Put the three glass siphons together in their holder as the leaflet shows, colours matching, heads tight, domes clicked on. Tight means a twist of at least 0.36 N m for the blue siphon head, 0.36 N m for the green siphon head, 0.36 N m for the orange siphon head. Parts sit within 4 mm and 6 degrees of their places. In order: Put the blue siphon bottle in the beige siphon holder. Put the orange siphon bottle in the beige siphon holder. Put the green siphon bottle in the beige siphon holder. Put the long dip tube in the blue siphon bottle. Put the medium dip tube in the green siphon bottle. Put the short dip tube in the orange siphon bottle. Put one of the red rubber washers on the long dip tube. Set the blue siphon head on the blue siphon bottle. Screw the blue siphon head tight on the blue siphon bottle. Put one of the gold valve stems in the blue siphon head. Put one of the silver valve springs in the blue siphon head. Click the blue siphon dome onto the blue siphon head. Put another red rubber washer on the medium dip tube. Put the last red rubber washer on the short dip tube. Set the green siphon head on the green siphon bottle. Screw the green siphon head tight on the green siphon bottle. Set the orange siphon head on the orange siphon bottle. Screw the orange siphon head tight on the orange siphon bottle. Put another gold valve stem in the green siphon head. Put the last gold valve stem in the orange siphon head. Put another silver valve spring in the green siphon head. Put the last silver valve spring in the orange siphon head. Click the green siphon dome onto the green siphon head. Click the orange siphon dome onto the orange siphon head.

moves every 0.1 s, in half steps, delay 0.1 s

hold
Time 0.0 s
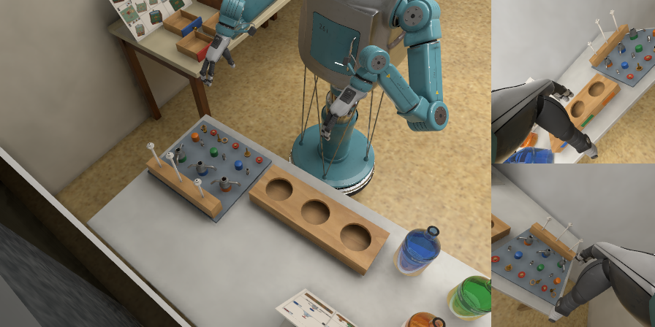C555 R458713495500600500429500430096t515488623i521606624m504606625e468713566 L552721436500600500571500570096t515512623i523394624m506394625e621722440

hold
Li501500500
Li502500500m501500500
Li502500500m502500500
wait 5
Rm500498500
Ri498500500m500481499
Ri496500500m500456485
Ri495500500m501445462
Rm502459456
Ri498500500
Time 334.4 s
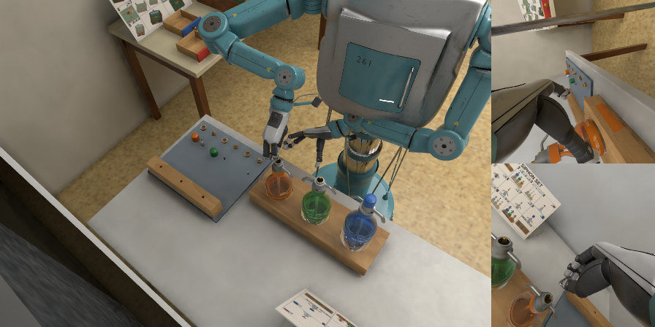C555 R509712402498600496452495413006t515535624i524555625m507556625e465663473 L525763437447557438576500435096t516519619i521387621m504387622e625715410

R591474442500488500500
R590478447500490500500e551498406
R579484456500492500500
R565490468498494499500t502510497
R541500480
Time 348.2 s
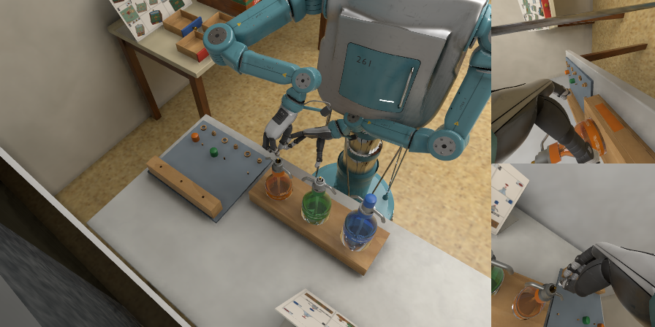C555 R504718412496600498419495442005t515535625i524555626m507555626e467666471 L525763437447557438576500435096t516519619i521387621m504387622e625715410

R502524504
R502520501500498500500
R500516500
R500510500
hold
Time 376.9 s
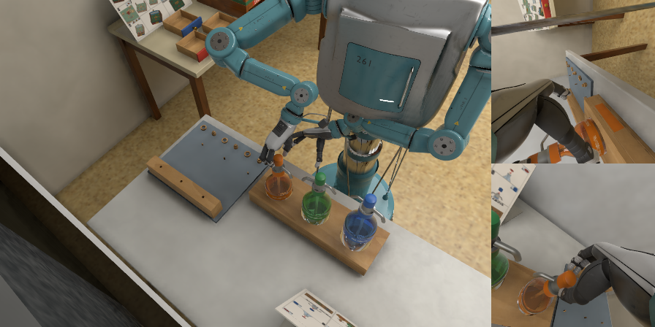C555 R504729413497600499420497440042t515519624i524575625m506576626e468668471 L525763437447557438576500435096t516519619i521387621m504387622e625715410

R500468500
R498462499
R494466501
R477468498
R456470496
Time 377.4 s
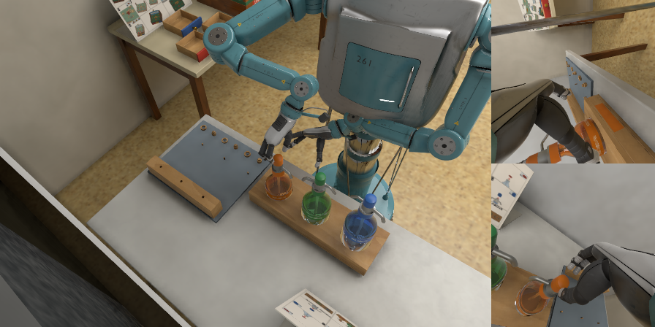C555 R503721413497600499420497440042t515519624i524575625m506576626e466663472 L525763437447557438576500435096t516519619i521387621m504387622e625715410

R430466494
R416462493
R417464492
R429468493e488468541
R450478494
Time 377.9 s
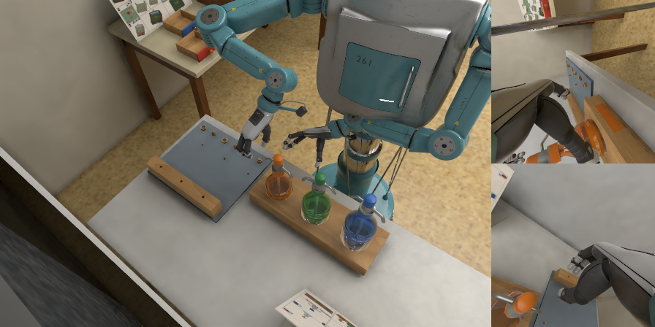C555 R485713411498600500420498440042t515519624i524575625m506576626e461655484 L525763437447557438576500435096t516519619i521387621m504387622e625715410

R472490497
R488498499
hold
hold
hold
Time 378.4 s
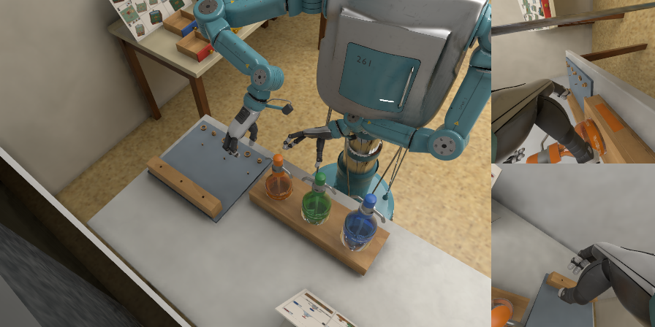C555 R479710410497600499420498440042t515519624i524575625m506576626e460654487 L525763437447557438576500435096t516519619i521387621m504387622e625715410

hold
hold
hold
hold
hold
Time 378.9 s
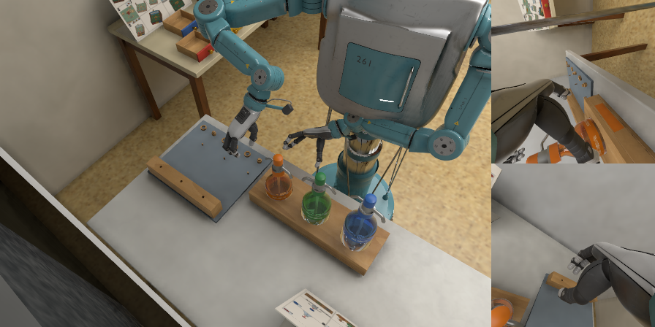C555 R479710410497600499420497440042t515519624i524575625m506576626e460654486 L525763437447557438576500435096t516519619i521387621m504387622e625715410

hold
hold
hold
hold
hold
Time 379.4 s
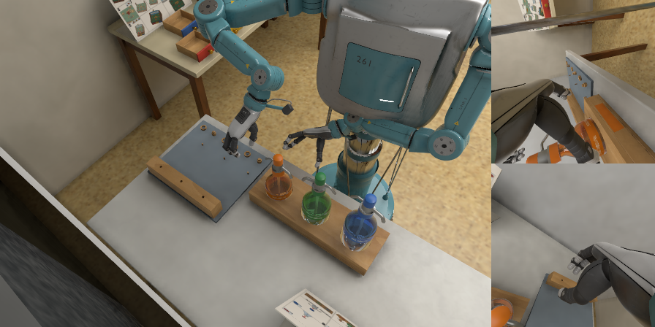C555 R479711410497600499420497440042t515519624i524575625m506576626e460654486 L525763437447557438576500435096t516519619i521387621m504387622e625715410

done
